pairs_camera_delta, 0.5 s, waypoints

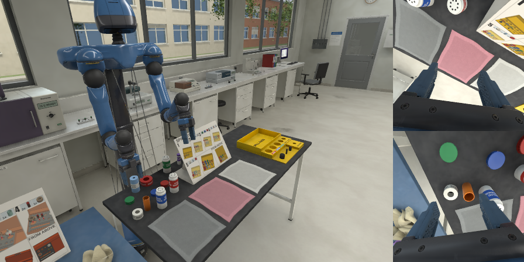R -321 243 1120, 13 95 29, 72 -29 63, 74. L -38 48 1211, 18 97 14, 43 -21 88, 74. Base. Camera 832, -3 -92 -39

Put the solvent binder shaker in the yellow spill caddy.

R: position x=+26 y=+0 z=+1 rotation rx=-0.4 ry=+0.1 rz=-0.2 | L: position x=-26 y=-13 z=+11 rotation rx=-1.2 ry=+19.7 rz=+1.4 | base forward=+0 left=+0 turn_left=+0.0
